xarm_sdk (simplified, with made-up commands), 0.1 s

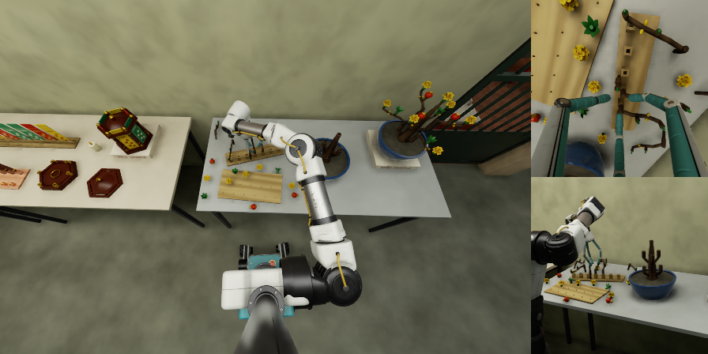R 695 31 121, 3 -16 -99, 97 -22 6, 39, tips 0 -26 199, 22 13 200, -23 13 200. Base. Head -3 65. Camera 89 -6 1045, 41 -2 -91, -5 -100 0
arm.set_servo_cartesian([694.6, 30.9, 121.0, 176.4, 8.7, 76.9])
arm.set_gripper_position(192)
arm.move_thumb(0.0, -26.3, 199.4)
arm.move_index(22.5, 12.9, 199.7)
arm.move_middle(-22.7, 12.9, 199.7)
base.move(0.0, 0.0, 0.0)
head.move(-2.8, 65.3)

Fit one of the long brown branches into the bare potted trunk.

arm.set_servo_cartesian([703.0, 33.0, 108.1, 175.1, 8.9, 73.1])
arm.set_gripper_position(194)
arm.move_thumb(0.0, -26.6, 199.9)
arm.move_index(22.8, 13.1, 199.9)
arm.move_middle(-23.2, 13.2, 199.9)
